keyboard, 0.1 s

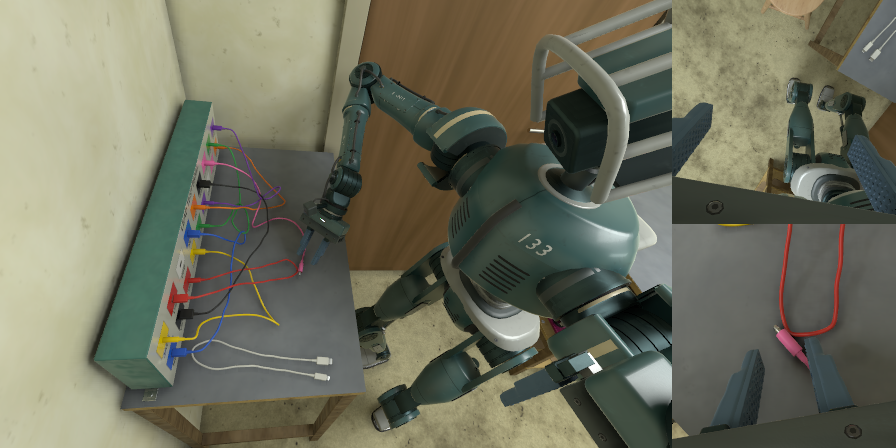R 37 696 467, -33 82 -48, -82 1 58, 34. L 230 296 12, 0 100 0, -35 0 94, 110. Base. Camera 740, 12 76 63, 99 -15 0

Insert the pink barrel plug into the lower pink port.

R> a2 f1
